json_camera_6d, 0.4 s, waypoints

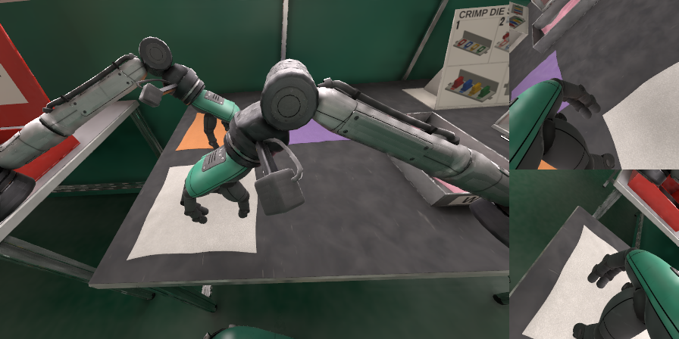R -58 77 300, 7 70 71, -100 6 4, 55, tips 15 12 125, 23 81 126, 6 82 126, -10 40 66, -21 40 59. L -63 -62 436, 6 69 72, -100 5 4, 55, tips 15 -12 125, 23 -82 126, 6 -82 126, -10 -40 66, -22 -40 59. Base. Head 12 28. Camera 339, -7 -70 -72
{"right": {"position": [-0.058, 0.077, 0.300], "rotation": [0.009, 0.716, -0.698, -0.997, 0.056, 0.044], "gripper": 0.055, "thumb": [0.015, 0.012, 0.125], "index": [0.023, 0.081, 0.126], "middle": [0.006, 0.082, 0.126], "ring": [-0.010, 0.040, 0.066], "little": [-0.021, 0.040, 0.059]}, "left": {"position": [-0.063, -0.062, 0.436], "rotation": [0.009, 0.720, -0.694, -0.998, 0.049, 0.038], "gripper": 0.055, "thumb": [0.015, -0.012, 0.125], "index": [0.023, -0.082, 0.126], "middle": [0.006, -0.082, 0.126], "ring": [-0.010, -0.040, 0.066], "little": [-0.022, -0.040, 0.059]}, "base": [0.000, 0.000, 0.000], "head": [0.210, 0.488]}

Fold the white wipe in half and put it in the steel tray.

{"right": {"position": [-0.118, 0.108, 0.314], "rotation": [0.018, 0.715, -0.699, -0.997, 0.062, 0.038], "gripper": 0.055, "thumb": [0.015, 0.011, 0.125], "index": [0.023, 0.081, 0.126], "middle": [0.006, 0.082, 0.126], "ring": [-0.010, 0.040, 0.066], "little": [-0.021, 0.040, 0.060]}, "left": {"position": [-0.125, -0.031, 0.450], "rotation": [0.007, 0.716, -0.698, -0.998, 0.047, 0.037], "gripper": 0.055, "thumb": [0.015, -0.012, 0.125], "index": [0.023, -0.081, 0.126], "middle": [0.006, -0.081, 0.126], "ring": [-0.010, -0.040, 0.065], "little": [-0.021, -0.040, 0.058]}, "base": [0.000, 0.000, 0.000], "head": [0.210, 0.488]}
